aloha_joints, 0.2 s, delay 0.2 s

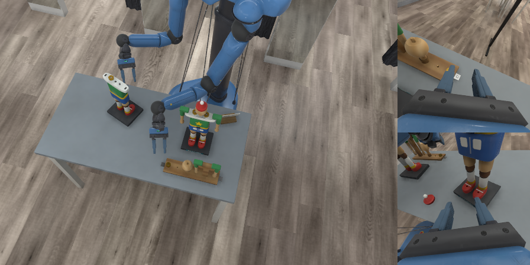R joints 25 -3 113 55 -92 113, 491 -204 125, 49 67 -56, 81 -59 0, 50. L joints -14 21 80 -49 -73 -117, 674 230 110, 57 60 -56, 72 -69 1, 42. Torso joints 593. Base. Camera 1070 760 1637, -36 -27 -89, -68 74 5
[-0.249, 0.361, 1.405, -0.848, -1.277, -2.034, 0.45, 0.429, -0.046, 1.972, 0.952, -1.605, 1.979, 0.53, 0.593, 0.000, 0.000, 0.000]

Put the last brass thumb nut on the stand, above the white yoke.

[-0.183, 0.472, 1.151, -0.944, -1.353, -1.785, 0.45, 0.429, -0.046, 1.972, 0.952, -1.606, 1.979, 0.53, 0.593, 0.000, 0.000, 0.000]
